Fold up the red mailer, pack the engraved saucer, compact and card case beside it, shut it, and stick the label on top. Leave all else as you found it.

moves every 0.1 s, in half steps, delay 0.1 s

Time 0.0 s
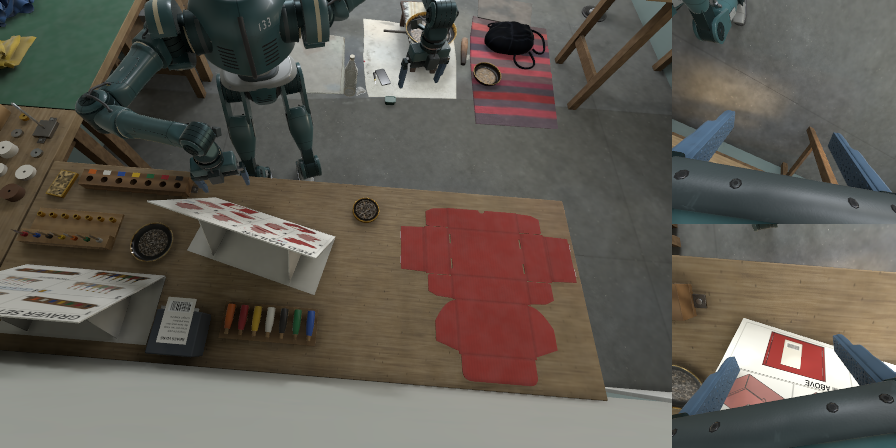C568 R425698361499600500598501520110e357653389 L573680447500600500598500521110e559632520

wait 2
B501502500
B501504499
B502506499
B502507498
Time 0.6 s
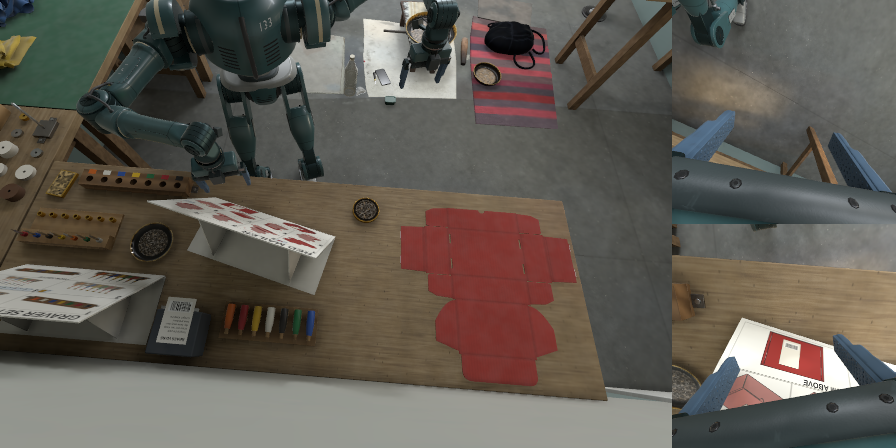C568 R426698361499600500598501520110e357653389 L574680446500600500598500521110e560632519

B503509498
B504511498
B504512498
B505514497
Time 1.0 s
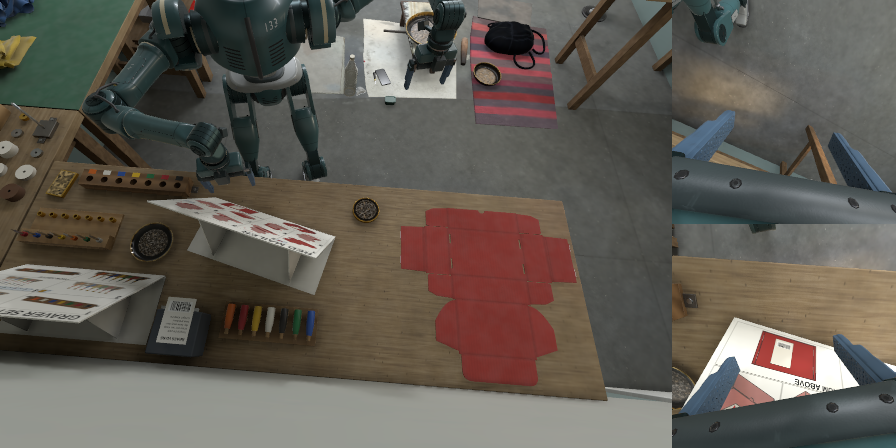C568 R430698360499600500598501520110e361653389 L579680445500600500598500520110e565632518

B506516496
B506517496
B506519496
B507520496
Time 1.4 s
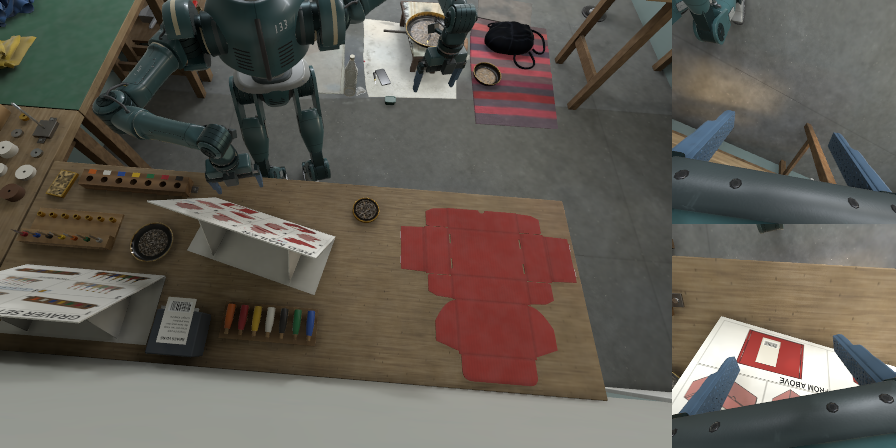C568 R436698359499600500598501519110e367653389 L586680442500600501598500519110e572632516

B508522495
B508524495
B508525495
B509526495
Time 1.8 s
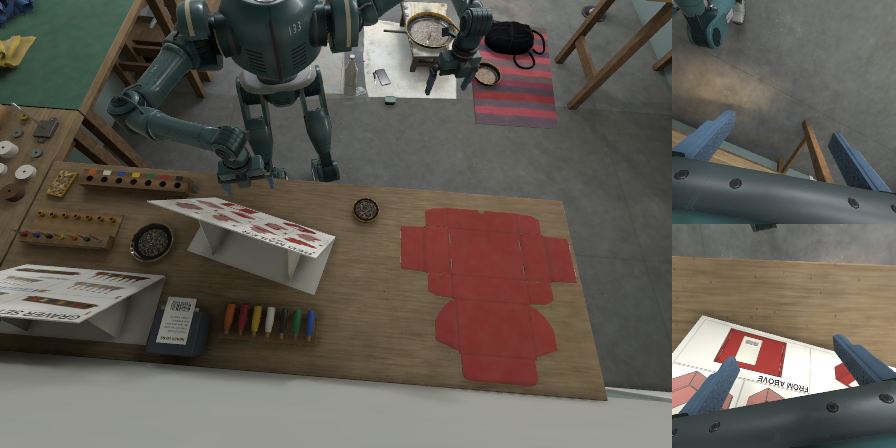C568 R444698358499600500599501517110e376653389 L596680439500600501598500518110e583632513

B510527494
B510529494
B510530494
B510531493
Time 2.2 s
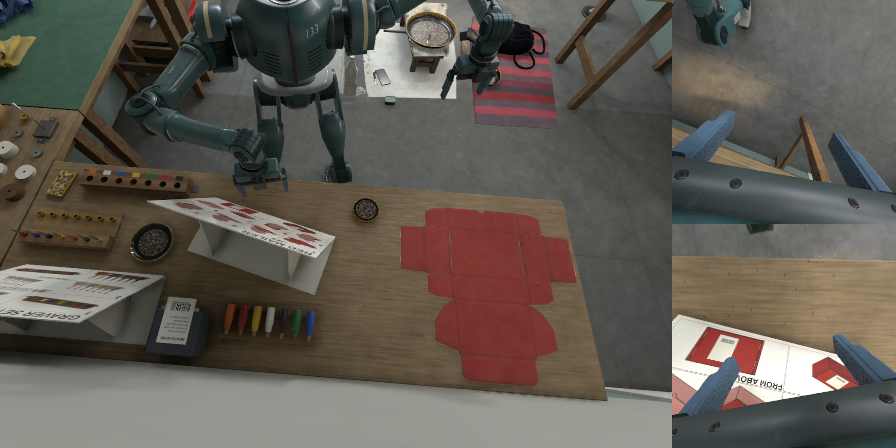C568 R455698356499600500599501515110e387653388 L608680434500600501599500516110e596632508

B511532493
B512533493
B512534493
B512535493
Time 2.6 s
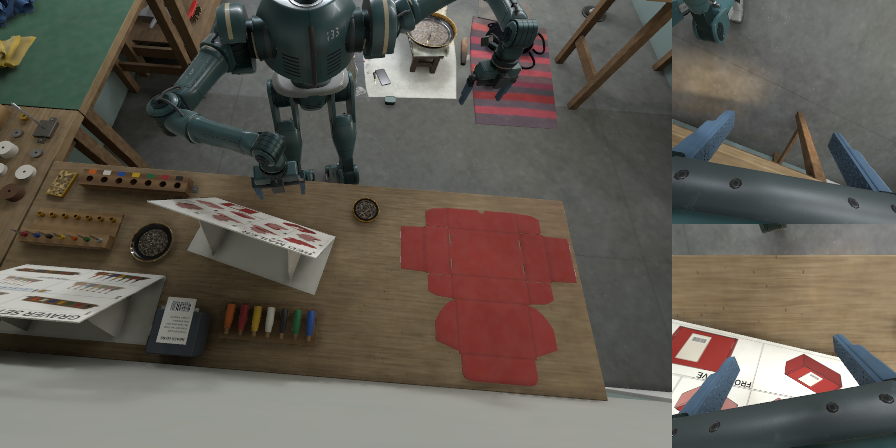C568 R468698354499600500599501513110e400653387 L622680429500600501599500514110e611632503

B512536492
B513537492
B513538492
B513538492
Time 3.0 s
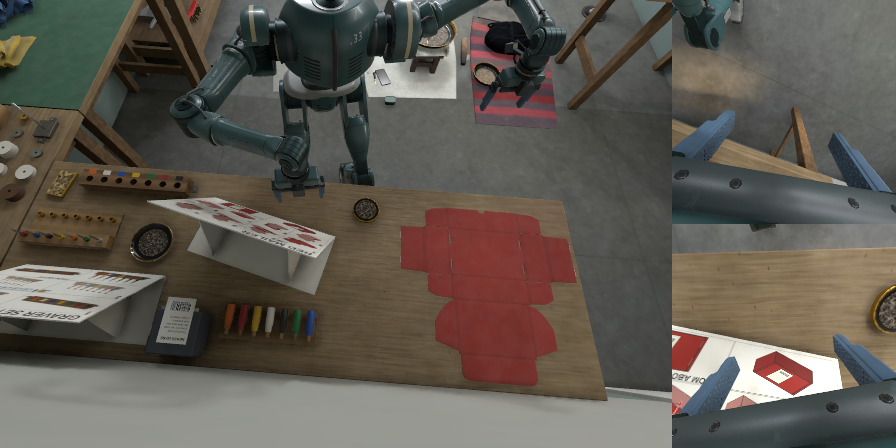C568 R481698351499600500599501511110e415653386 L638680422500600501599500511110e629632497

B513538492
B514538492
B514539492
B514540492
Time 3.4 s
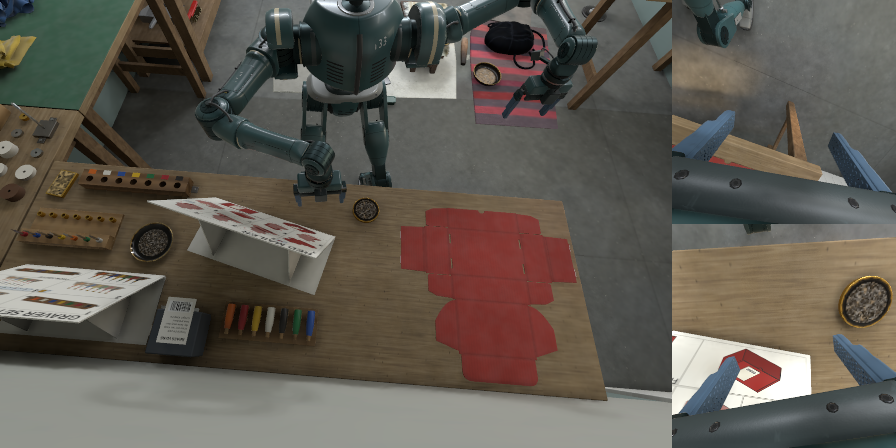C568 R496698347499600500600501508110e430653384 L654680415500600501600500509110e647632490

B513540492
B513540491
B514539491
B514539492
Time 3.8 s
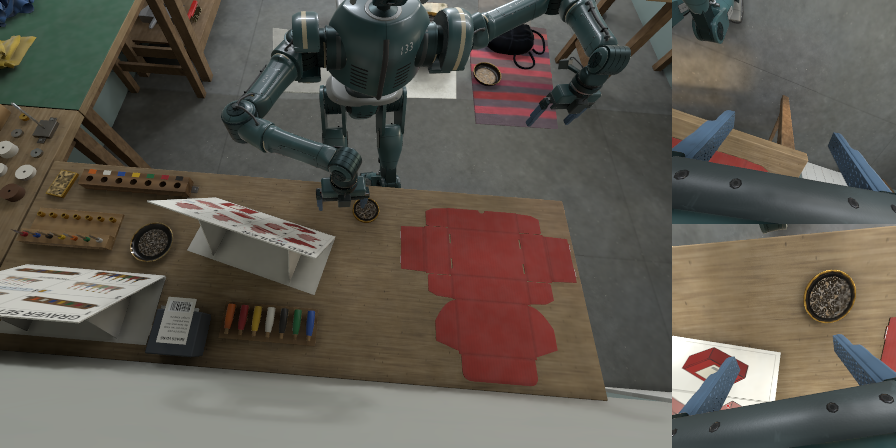C568 R511698343499600500600501506110e446653382 L671680407500600501600500506110e665632482

B514540492
B514539492
B513539491
B513539491
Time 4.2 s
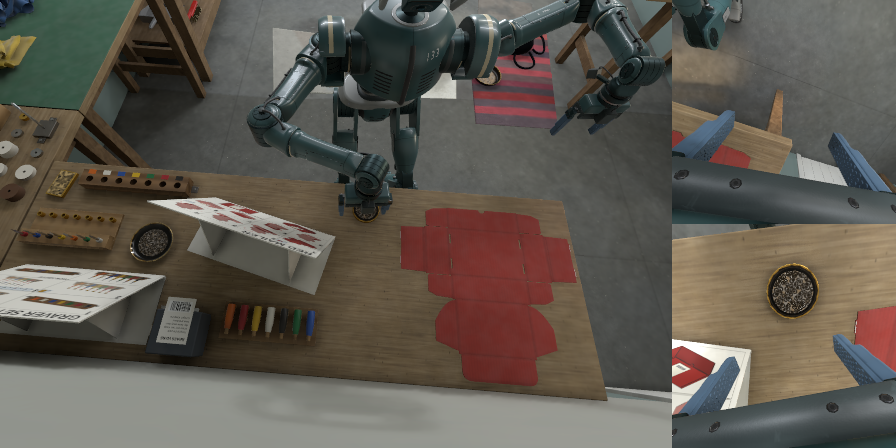C568 R526698339499600500600501503110e462653379 L687680398500600501600500504110e684632473

B513538492
B513538493
B513537492
B513537492
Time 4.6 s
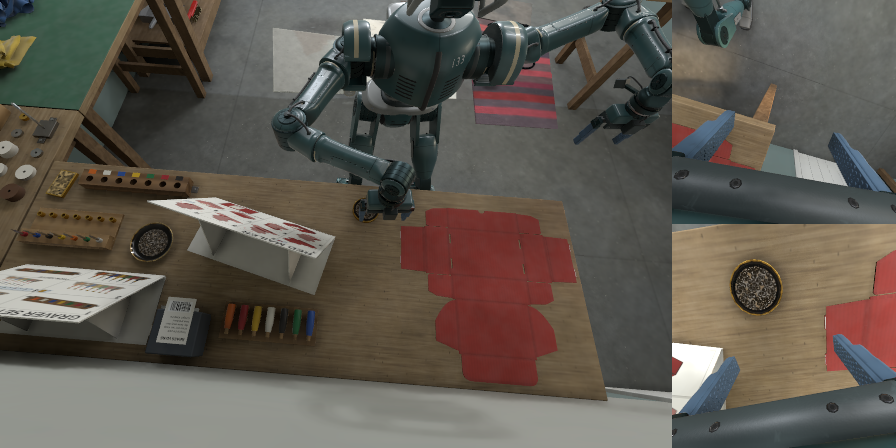C568 R540698334499600500600501501110e477653377 L703680389500600501600500501110e701632465

B513536492
B512535493
B512534493
B511533493
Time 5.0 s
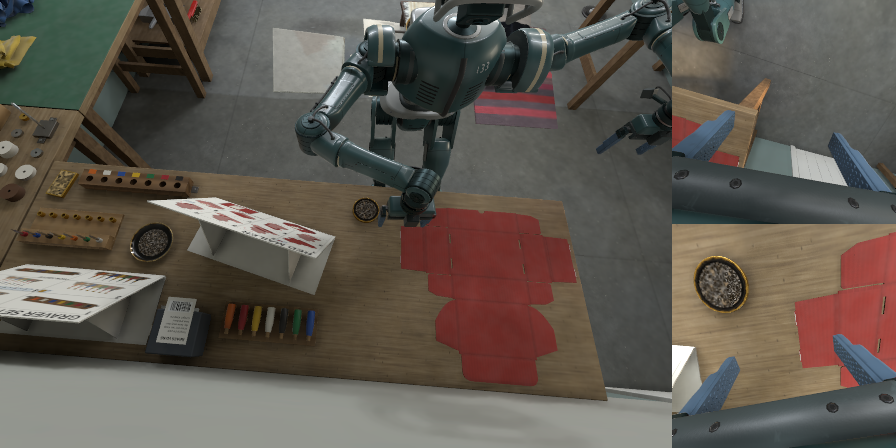C568 R553698330499600500600501498110e491653373 L717680381500600501600500499110e718632456

B511532493
B511531493
B511530494
B510529494
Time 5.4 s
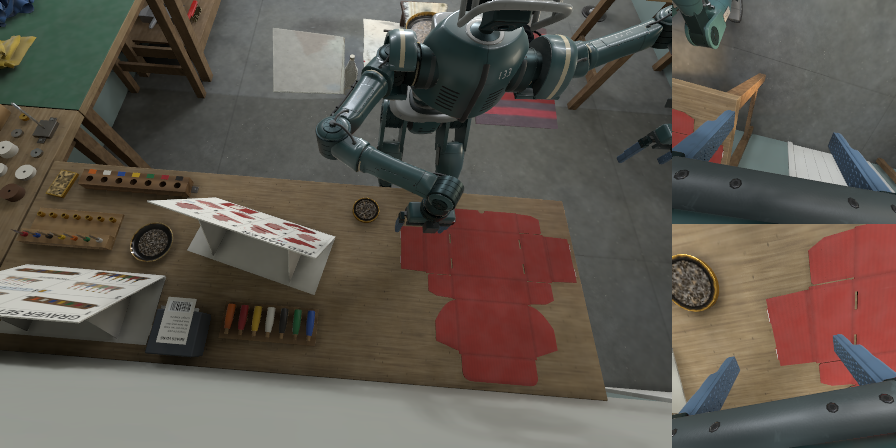C568 R565698325499600500600501496110e504653370 L730680373500600501600500497110e732632448

B509528494
B509526494
B508525495
B508523495
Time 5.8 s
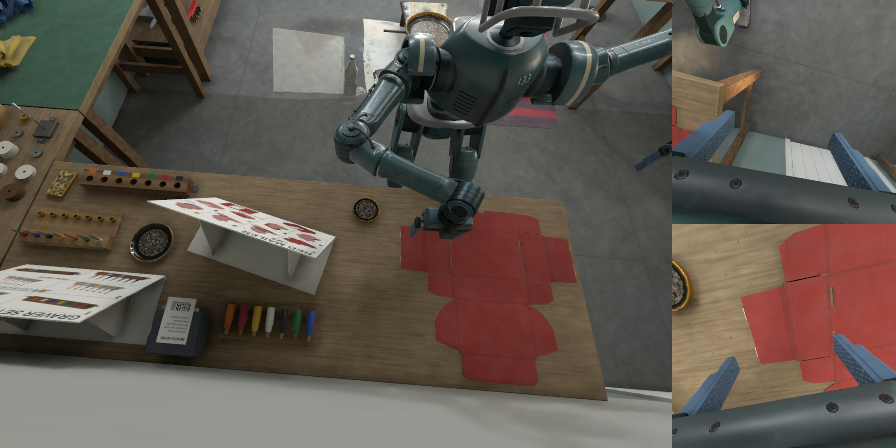C568 R575698322499600500600501494110e515653367 L740680366500600501600500495110e745632441

B508522496
B507520496
B506519496
B506518496
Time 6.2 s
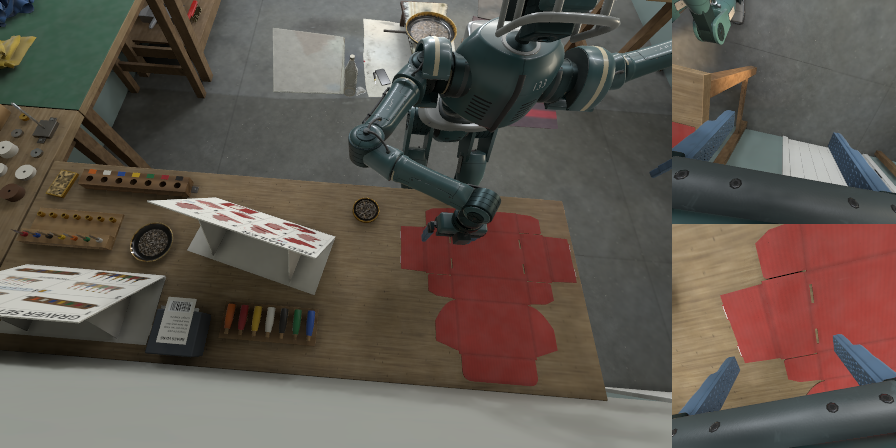C568 R582698318499600500600501493110e524653365 L749680360500600501600500494110e754632435

B506516497
B505514497
B504512497
B503510498
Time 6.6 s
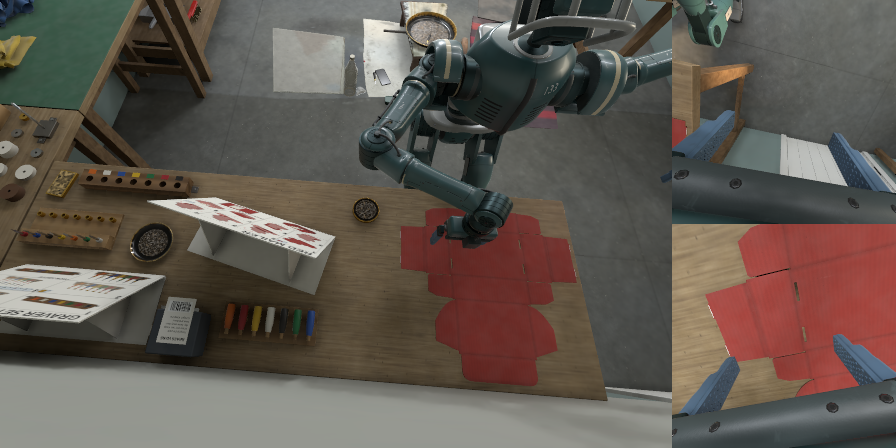C568 R588698316499600500600501492110e530653363 L755680356500600501600500493110e761632431

B503509498
B503507498
B502506499
B501504500
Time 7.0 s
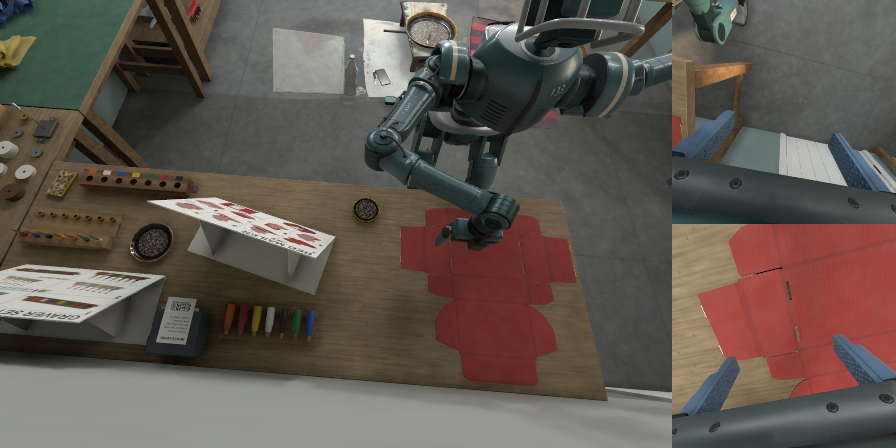C568 R591698315499600500600501491110e534653362 L758680354500600501600500492110e765632428

hold
hold
hold
E493501
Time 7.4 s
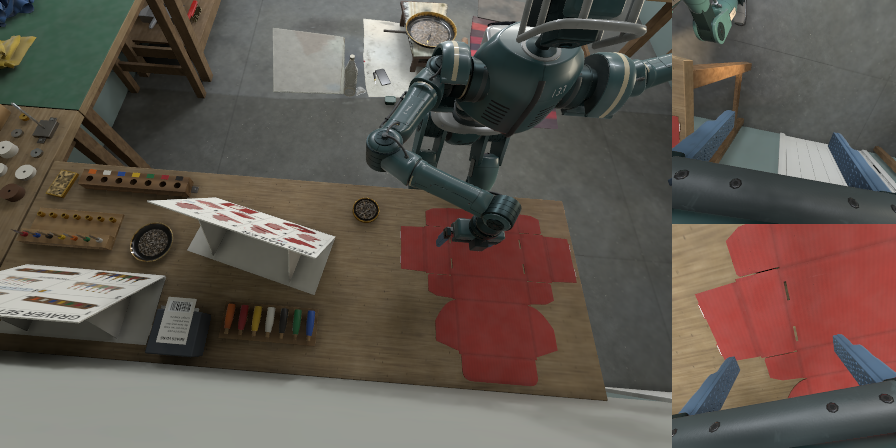C568 R591698314499600500600501491110e535653362 L758680354500600501600500492110e766632428

E475505
E457508
E453509
hold
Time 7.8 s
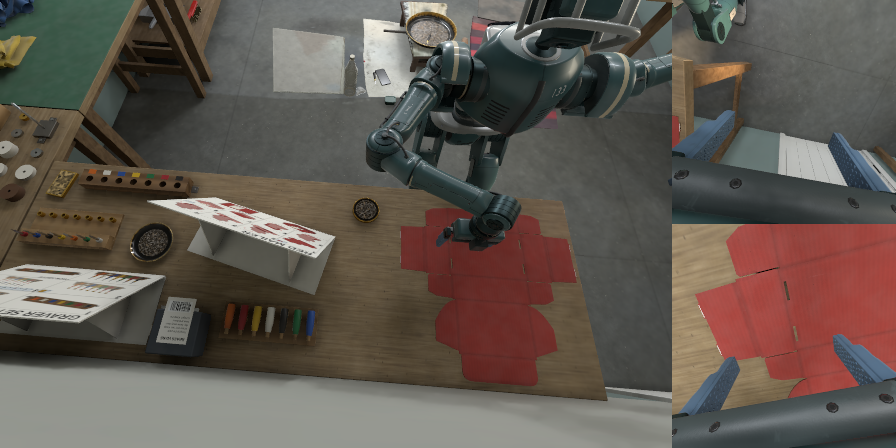C568 R591698314499600500600501491110e535653362 L758680354500600501600500492110e766632428

hold
hold
hold
hold
hold
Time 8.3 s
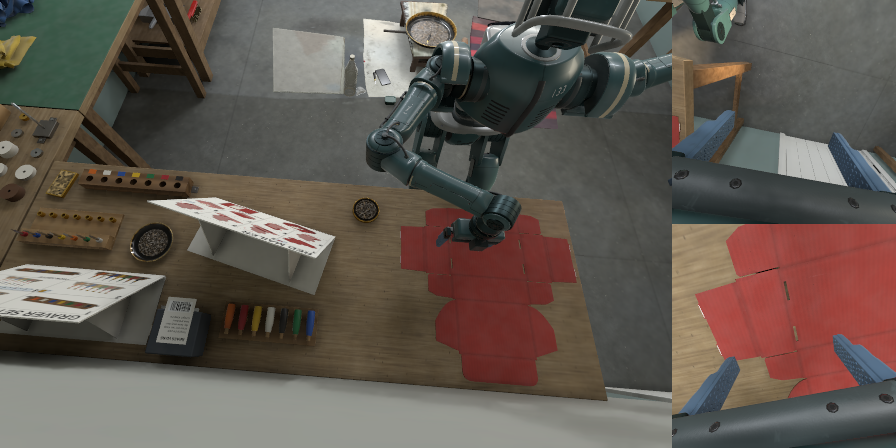C568 R591698314499600500600501491110e535653362 L758680354500600501600500492110e766632428

hold
R506504513500516500490 L458510486
R513508527500530500481 L416520472498500501500
R514510531500534500500 L404524467
R516510531500536500485 L404522469498500501500
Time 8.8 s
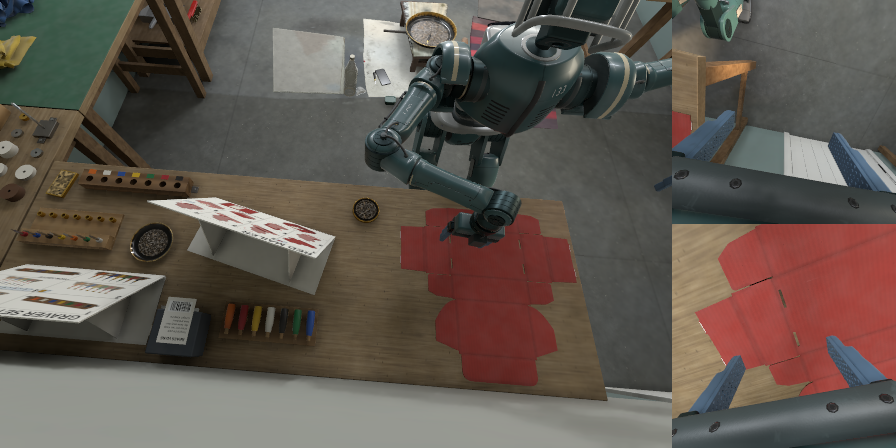C568 R593699318499600500597501477092e534653362 L747683350500600500600500492110e768635423

R516510531500534500500 L409522470496500501500
R513508529502532499489 L413522470e502630397
R513508527502532499500 L413522470499500503500e482632386
R513510529500534500490 L408522468499500503500e464590390
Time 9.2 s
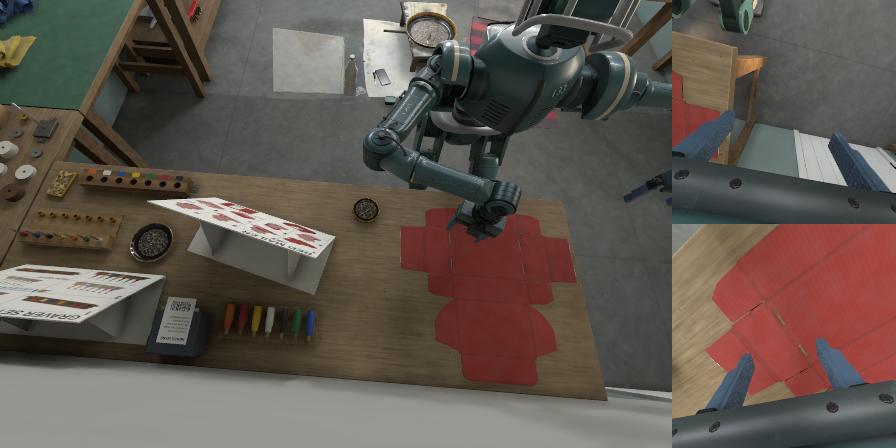C568 R597701325499600500588501452071e533654363 L727688343500600498600500492110e770656403

R514510531500536500500 L401520466498500501500e461550401
R514508531499536498489 L400522468498500501500e458522411
R516510533501534497500 L403524469496500501500e454508418
R516510531502534499489 L404524467e454496424
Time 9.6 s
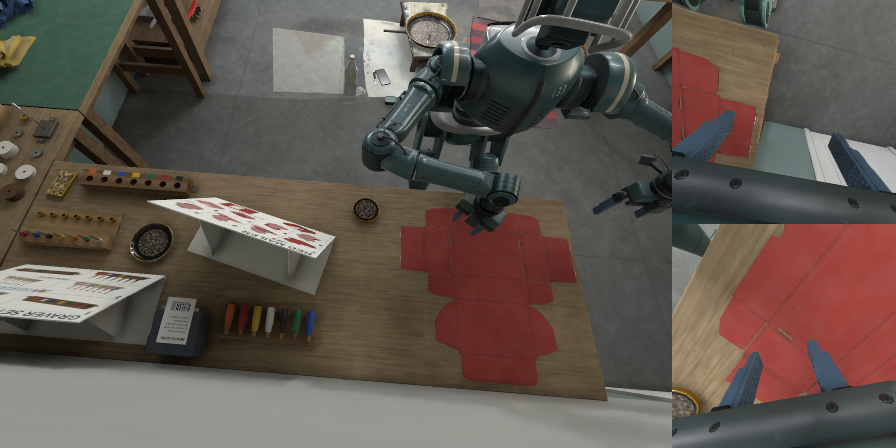C568 R600703332500600500572500430051e532655363 L705693336500600497600500492110e761669381

R516508531500536500500 L404522467e455486430
R514508531500536500490 L405522469498502501500e450482432
R514510531500534500500 L405522469496502501500e444476436
R516510531500534500490 L404524467e437484438
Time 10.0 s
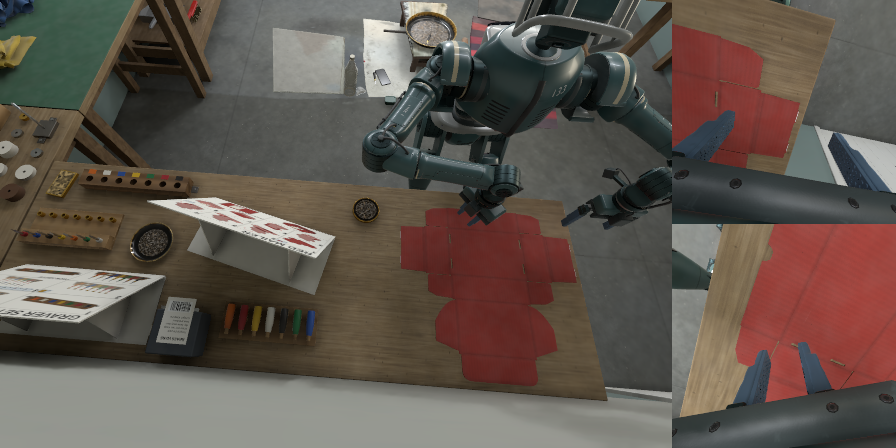C568 R603705339500600500550500413033e533656363 L684698329501600495600499491110e750667364

R517510535502536499500 L404524467e425500440
R518514538502536499489 L404524467499500503500e423510446
R519516540500536500500 L402524468497500503500
R519518536500536500492 L403524469
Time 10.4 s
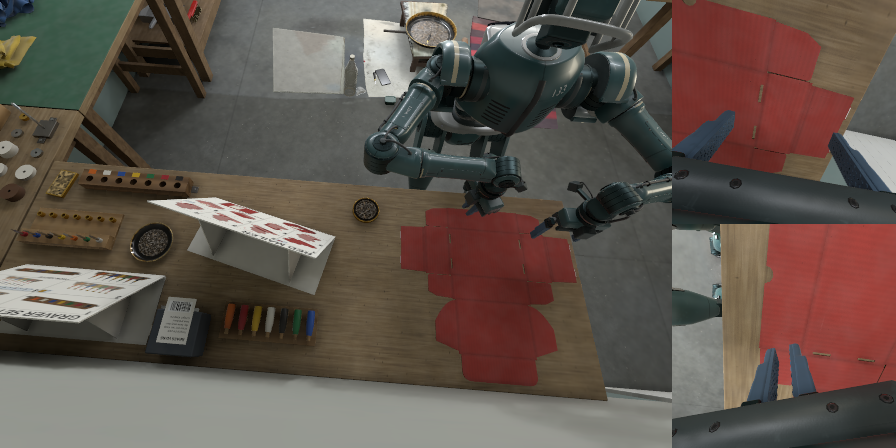C568 R607708347500600500525500403013e534657362 L663703321500600494600499492110e733665350

R518520530500536500500 L405526469
R516522524500536500495 L406530468496500501500
R514526519499528498500 L422536472
R513528515501518497500 L442546476
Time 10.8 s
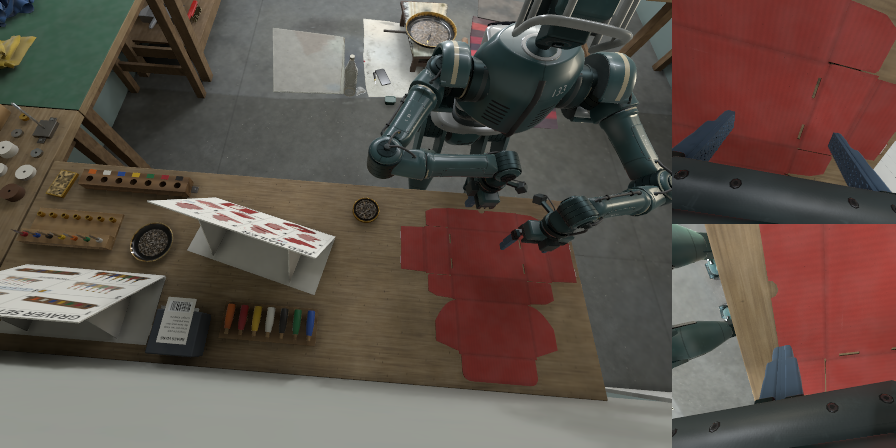C568 R611712353500600500498500400000e536660360 L642709314501600491600499492110e714668342

R515538508502510499500 L467558481
R518554503 L488570487
R513550500 L498560492
R504530501 L501540497
